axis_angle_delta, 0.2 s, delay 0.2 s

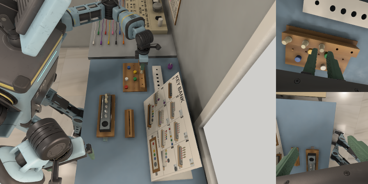R 394 -331 304, 0 -1 -100, -87 -50 0, 110. L 514 297 99, -1 0 -100, 24 -97 0, 22. Base. Camera 609 -436 920, -9 55 -83, 98 19 2

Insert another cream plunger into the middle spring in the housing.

right position: 0.0 0.0 0.0
left position: 0.0 -0.1 -0.7; rotation: 0.86 -0.51 0.02 0.2
